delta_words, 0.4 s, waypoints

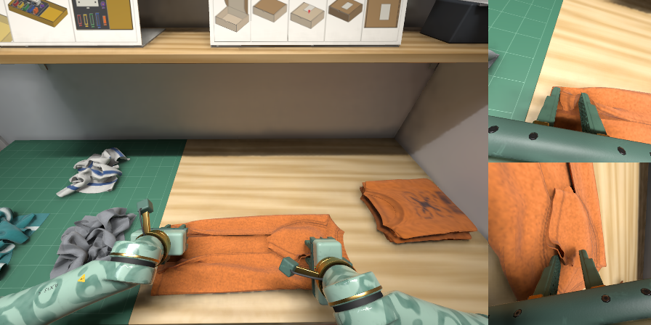R 161 501 218, 0 75 66, -1 -66 75, 30. L -185 509 284, 0 72 70, 100 0 0, 30. Base. Head 0 43. Camera 1316, 0 68 73, 100 0 0

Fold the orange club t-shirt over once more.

R up 6 near 2 tipnear 3 L up 5 near 6 tipnear 2 B500500500 E500500
